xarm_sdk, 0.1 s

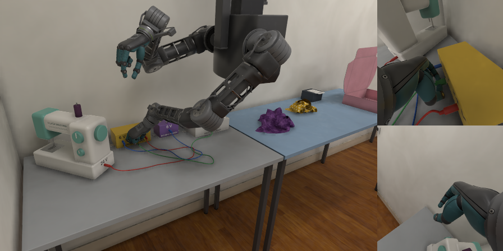R 521 147 1259, 22 13 -97, 84 48 25, 10, tips 15 29 125, 15 65 125, 6 43 74, -10 40 66. L 464 -206 824, 3 -37 -93, -98 -18 4, 2, tips 15 -34 106, 18 -58 108, 7 -45 63, -10 -43 56. Base. Camera 659 990 1443, -35 -85 -40, -93 38 1
right.set_servo_cartesian([520.6, 147.0, 1258.9, 165.3, -0.2, 119.9])
right.set_gripper_position(92)
right.move_thumb(15.3, 28.7, 124.7)
right.move_index(15.3, 65.0, 125.1)
right.move_middle(6.3, 43.4, 74.0)
right.move_ring(-10.0, 40.1, 65.9)
left.set_servo_cartesian([464.4, -206.2, 824.3, 177.8, -21.7, -79.0])
left.set_gripper_position(20)
left.move_thumb(15.3, -33.9, 106.3)
left.move_index(18.3, -57.9, 107.8)
left.move_middle(6.7, -44.5, 62.6)
left.move_ring(-9.9, -42.8, 56.3)
base.move(0.0, 0.0, 0.0)

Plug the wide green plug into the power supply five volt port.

right.set_servo_cartesian([520.8, 144.9, 1258.7, 165.3, -0.1, 119.9])
right.set_gripper_position(93)
right.move_thumb(15.3, 28.3, 124.2)
right.move_index(15.1, 64.8, 125.0)
right.move_middle(6.2, 43.5, 73.6)
right.move_ring(-10.0, 40.1, 66.0)
left.set_servo_cartesian([462.8, -217.5, 827.3, 176.6, -21.6, -78.1])
left.set_gripper_position(0)
left.move_thumb(20.6, -55.3, 92.4)
left.move_index(22.8, -37.1, 92.9)
left.move_middle(6.7, -44.5, 62.5)
left.move_ring(-9.9, -42.9, 56.2)
base.move(-0.1, -0.1, 0.0)
